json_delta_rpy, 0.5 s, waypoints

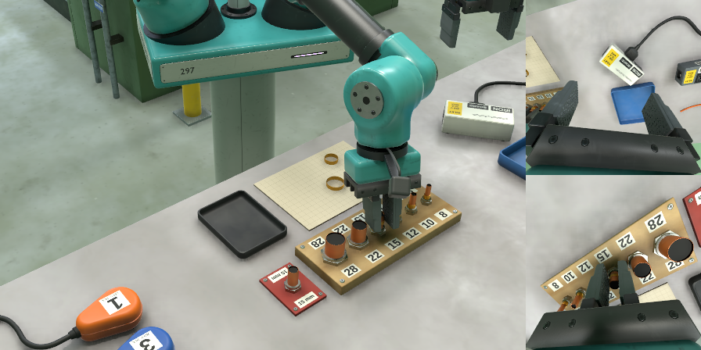R 843 2 53, 26 0 -97, 0 -100 0, 16. L 598 259 192, 0 0 -100, 0 100 0, 94. Camera 1524 -361 729, -76 21 -62, 26 97 0

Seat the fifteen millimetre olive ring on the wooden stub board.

{"right": {"position": {"x": 0.0, "y": 0.0, "z": -9.5}, "grip": 0.00}}
